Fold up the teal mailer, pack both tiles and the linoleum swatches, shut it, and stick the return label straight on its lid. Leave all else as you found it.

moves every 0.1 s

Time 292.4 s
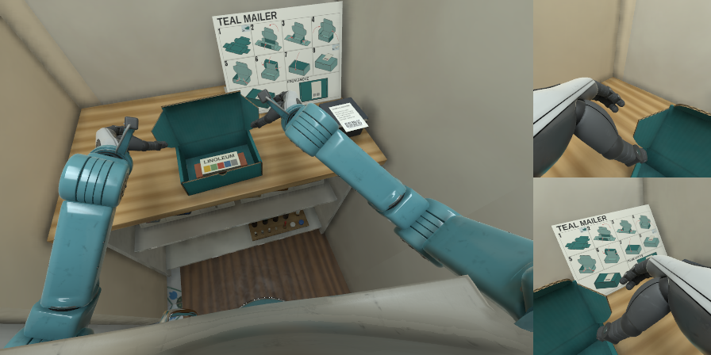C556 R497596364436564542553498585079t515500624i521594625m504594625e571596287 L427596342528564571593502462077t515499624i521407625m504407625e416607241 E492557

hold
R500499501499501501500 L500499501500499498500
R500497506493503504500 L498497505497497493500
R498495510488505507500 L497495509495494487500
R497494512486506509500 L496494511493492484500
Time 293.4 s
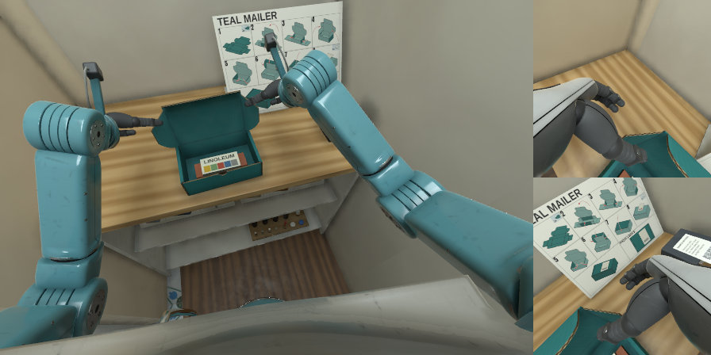C556 R495592372427561530562540568079t515500624i521593625m504594625e562588297 L425592349540561568590460483078t515499624i521407625m504407625e419602258 E492557

R497494511485507509500e496480518 L498494510493493484500e495487521
R496494510485507509500e495480516 L499494510493493484500e494486520
R494494508485507509500e494481514 L501495509494492484500e496487518
R493495505485507509500e494482513 L503496508494492484500e497488516
R490497502485507509500e494483511 L507496508493492484500e500489516
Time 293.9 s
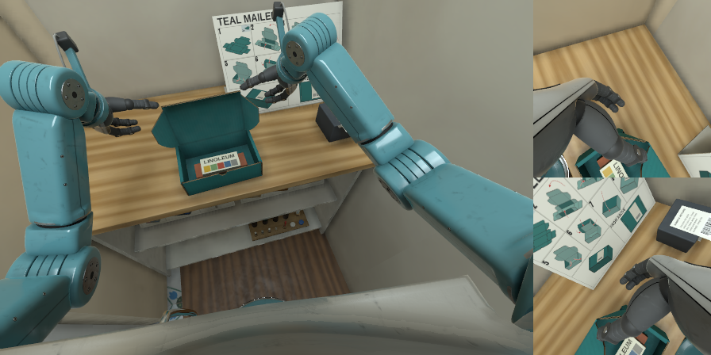C556 R492589377421556524560566545079t515500624i521593625m504594625e559578306 L426589354548556568575434500078t515499624i521407625m504407625e416595268 E492557

R487497499485508509500e492485509 L510497508493492484500e500488515
R486498497485508508500e488488507 L513498507493492484500e498489513
R485499495487507507500e489490506 L514499505493493486500e498491510
R486499493493506503500e494493504 L515499502496495493500e500494507
R488500490498504499500 L516500499498496500500e500497503
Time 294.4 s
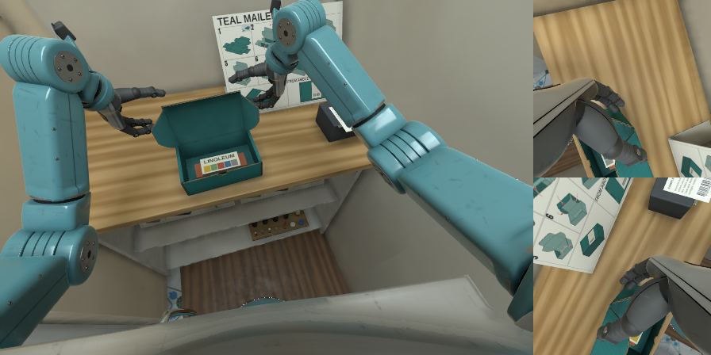C556 R485588375417551522555581520079t515500624i521593625m504594625e555572309 L433588357552551568556419518078t515499624i521407625m504407625e416590274 E492557

R489500488501503497500 L517501496499497503500e499497502
R489501487502502496500 L516501496499498504500e502498503
R488501487502502496500 L517501497499498504500
R490502487503502497500 L517501497501498504500
R496505484508502501500m499498500 L513504491507498504500e508514488
